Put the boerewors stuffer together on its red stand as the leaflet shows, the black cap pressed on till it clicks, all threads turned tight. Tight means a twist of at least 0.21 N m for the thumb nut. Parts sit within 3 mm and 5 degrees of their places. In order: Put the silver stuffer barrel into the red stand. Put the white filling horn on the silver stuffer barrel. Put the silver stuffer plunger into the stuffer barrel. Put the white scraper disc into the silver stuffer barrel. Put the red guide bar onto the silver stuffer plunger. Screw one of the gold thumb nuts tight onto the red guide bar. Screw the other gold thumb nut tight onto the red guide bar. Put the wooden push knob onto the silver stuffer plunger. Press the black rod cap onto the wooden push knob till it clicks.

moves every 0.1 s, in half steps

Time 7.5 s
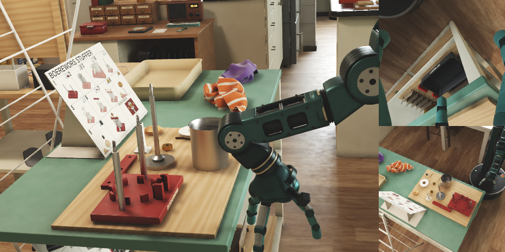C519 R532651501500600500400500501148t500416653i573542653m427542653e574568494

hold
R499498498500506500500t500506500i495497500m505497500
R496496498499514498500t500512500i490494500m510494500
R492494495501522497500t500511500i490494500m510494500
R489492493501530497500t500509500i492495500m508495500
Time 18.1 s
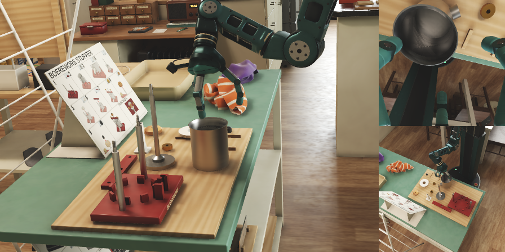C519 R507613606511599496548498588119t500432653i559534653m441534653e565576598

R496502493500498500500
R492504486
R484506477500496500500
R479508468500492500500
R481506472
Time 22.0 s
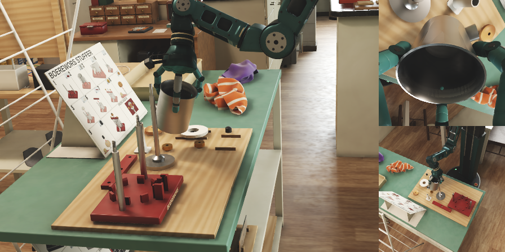C519 R479609622481595526501474596093t500445652i547527653m453527652e551570601

R416460547530446519500i459473485m542473485
R413456538530444519500i459473485m542473485
R413454526531444517500i459473485m541473485
R413452519530442515500i459473485m541473485
R416450508529442513500i459473485m541473485
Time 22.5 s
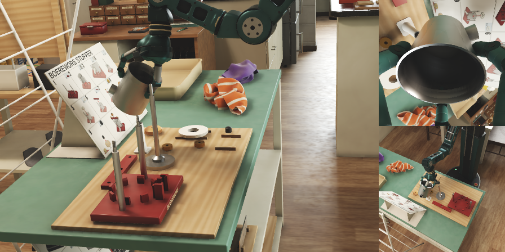C519 R455597631451581532459447574093t500445652i547527653m453527652e537561605

R418450500529442513500i459473485m541473485
R421452489529442510500i459473485m541473485
R426452481528442509500i459473485m541473485
R433454473528440504500i459473485m541473485
R440456466527440503500i459473485m541472485
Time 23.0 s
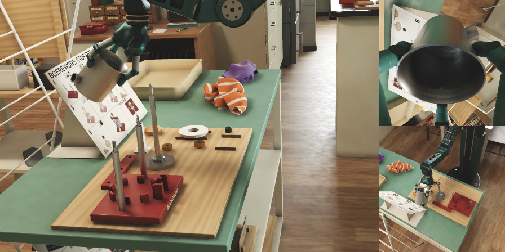C519 R433585626432571518434430526093t500445652i547527653m453527652e524549605

R448458459527440503500i459472485m541472485
R455462452526442501500i459472485m541472485
R464464447527442498500i459472485m541472485
R471466443527440498500i459472485m541472485
R479470438527440495500i460472485m540472485
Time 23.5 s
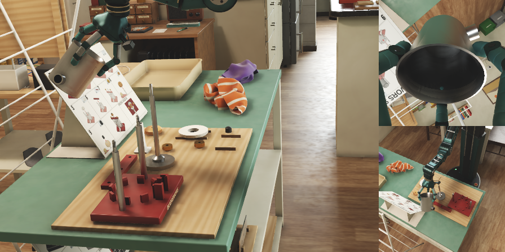C519 R422577611430571495434432469093t500445652i547527653m453527652e516538600

R490474436526442494500i460472485m540472485
R500478433526444494500i460472485m540472485
R507480429525444492500i460472485m540472485
R516482425526442489500i460472485m540472485
R525486425528442488500i460472485m540471485
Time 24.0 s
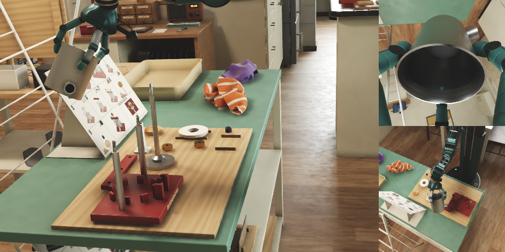C519 R424572592445581479459452422093t500445652i547527652m453527652e512534590

R535488421528444488500i460472485m540471485
R543490419529446485500i460471485m540471485
R553492417528446484500i460471485m540471485
R562494417528446484500i460471485m540471485
R568500418528448484500i460471485m540471485
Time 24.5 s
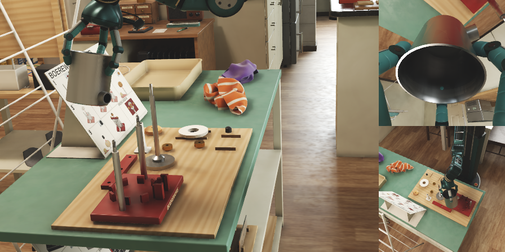C519 R438571569470593480501480402093t500445652i547527652m453527652e515538576

R571506420527450482500i460471485m540471485
R568526427525454483500i460471485m540471485
R561548434524460486500i460471485m540471485
R544572453517470490500i460471485m540471485
R528590472509482492500i461471485m539471485
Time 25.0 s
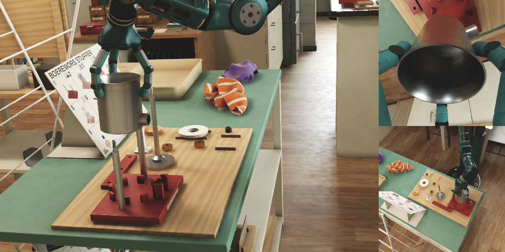C519 R454585552488599493535498407093t500445652i547527652m453527652e525546563

R512602488502492496500t500532493i461471485m539471485
R503602498i461471486m539471486
R503598501i461471486m539471486
R501586502i461471486m539471486
R500560500i461471486m539471486
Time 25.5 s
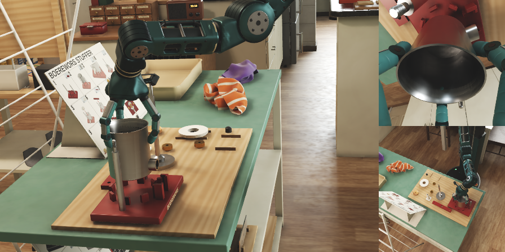C519 R455612551490599493538497407093t500445652i547527653m453527652e529551563

R500534500i461471486m539471486
R500514500t500532494i461471486m539471486
Ri461471486m539471486
Ri461471486m539471486
Ri461471486m539471486
Ri461471486m539471486
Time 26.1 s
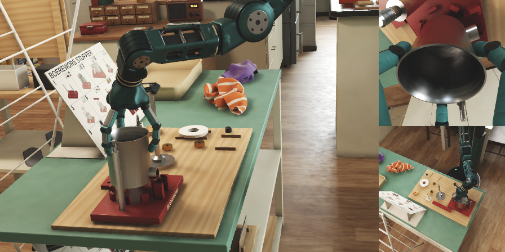C519 R454615551489599493537497407093t500445652i547527653m453527652e528551563

R503496501502498499500i461471486m539471486
R501498502i461471486m539471486
R501502502t500533494i461471486m539471486
R501506502502500499500t500533493i461471486m539471486
R504508502i461471486m539471486
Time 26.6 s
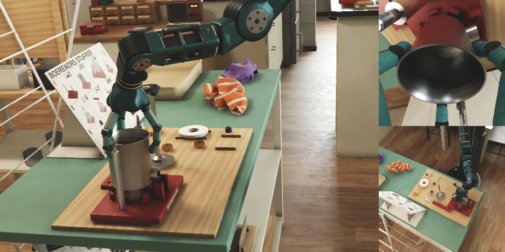C519 R455617552490599495538499408093t500445652i547527653m453527652e528550563

R503506501i461471486m539471486
R503508501i462471486m538471486
R500508500i462471486m538470486
R500506500i462471486m538470486
R500506500i462471486m538470486
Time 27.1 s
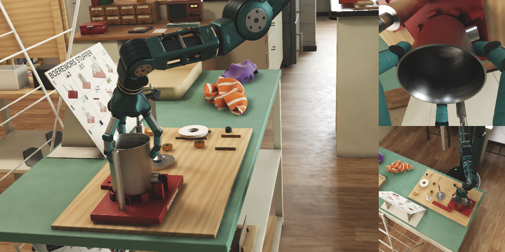C519 R455620552490599494538499408093t500445652i547527652m453527652e527549563

R500508500i462471486m538470486
R500508500i462471486m538470486
R500506500i462471486m538470486
R501506502i462471486m538470486
R501508502t500534493i462470486m538470486
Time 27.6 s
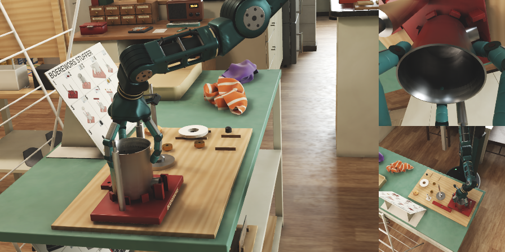C519 R455623552490599494538499408093t500445652i547527652m453527652e526548562

R500508500i462470486m538470486
R502504499i462470486m538470486
Ri462470486m538470486
Ri462470486m538470486
Ri462470486m538470486
R500502500t500531495i464476489m536476489
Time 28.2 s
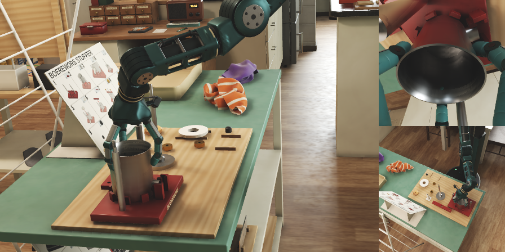C519 R455624552490599494538498408093t500445652i547527652m453527652e526547562

Rt500514499i484487498m516487498
R500500500502502499500t500499500i500500501m500500501
Rt500499500i501500500m499500500
Rt500499500i501501500m499501500
R501502502500500500500t500499500i501501500m499501500
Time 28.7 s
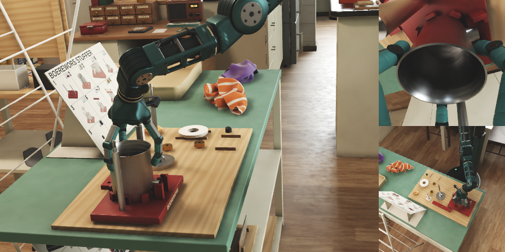C519 R455624552491599495537499407098t500443652i550529653m451529653e525546562

Rt500497500i502501500m497502500
Rt500491500i507504500m493504500
Rt500492500
R500490500t500495500
R500476500t500499500
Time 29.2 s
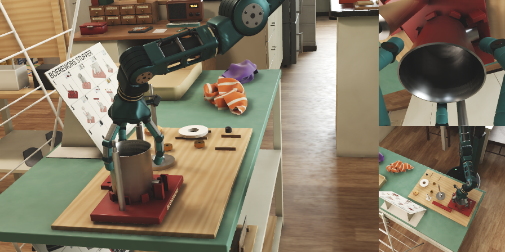C519 R455623552490599495537499407114t500434653i557533653m444532653e525547562

R501454502
R500430507498502501500t500505500
R500416523494508506500t500511500i495497500m505497500
R498410540490516511500t500512500i491495500m510494500
R498422564483524515500i490495500
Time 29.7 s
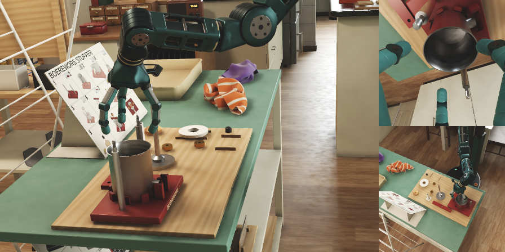C519 R454602558483598490529496405097t500445653i551529653m450529653e530554567

R497440585477530520500t500504500i490494500m510494500
R496464600475534524500t500503500i490494500m510494500
R496482607474538527500t500504500i490494500m510494500
R497490609472540528500t500506500i490494500m510494500
R499494608471542529500t500510500i495497500m505497500
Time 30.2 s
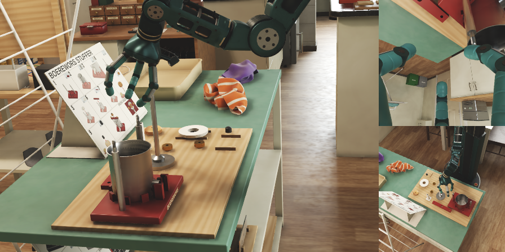C519 R453594586454586478499475403071t500452653i537521653m464521653e539564583

R499492605470544532500t500511500i495497500m504498500
R500490602470546532500t500506499i491495498m509495498
R503488598470546532500t500501500i499499500m501499500
R507486594471546533500t500501500i501500500
R507486586471546533500
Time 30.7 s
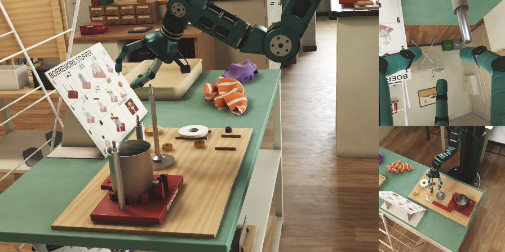C519 R453591613422561484473444422060t500460652i533519653m468519653e551571595

R507488582468546533500
R508506577470546532500t500501500
R509532574473544530500
R506562557479534524500
R503588533488520514500
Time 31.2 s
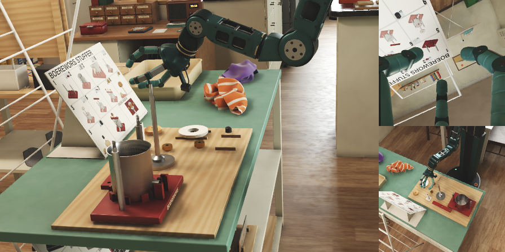C519 R454598632407536504467420450060t500462652i533519653m467519653e562575598

R501600513495510508500
R500594504
R502576499
R501548497
R501524497
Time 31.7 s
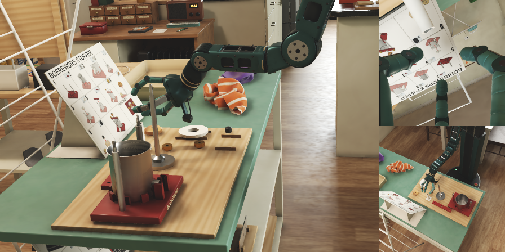C519 R454618633406533506468418452060t500462652i533519653m467519653e564576597

hold
hold
hold
hold
R498510501
R498520501
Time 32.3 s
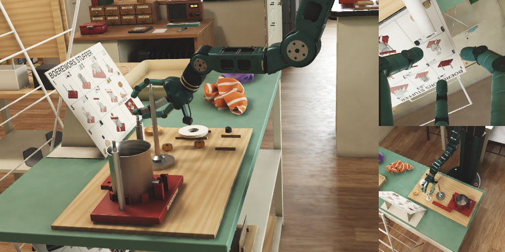C519 R454620633406534506468419452060t500462652i533519653m467519653e563576597

R500534500
R502546499
R500550500
R500548500
R500540500
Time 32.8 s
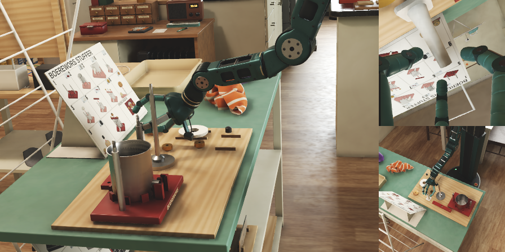C519 R454632633406534506468419452060t500462652i533519653m467519653e560575598

R500532500t500503500i497499500m503498500
R500524500t500508500i493496500m508495500
R502520499t500512500i490494500m511494500
Rt500512500i489494500m511494500
R500502500t500512500i489494500m511493500
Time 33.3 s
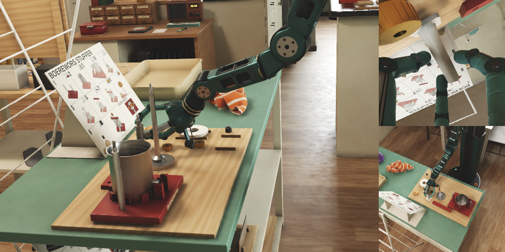C519 R454637633406534506468419452035t500475652i523513653m478513653e557573600

Rt500511500i489494500m510494500
Rt500503499i496497498m505497498
Rt500505497i491495495m508495495
Rt500508495i486492492m512493492
Rt500509496
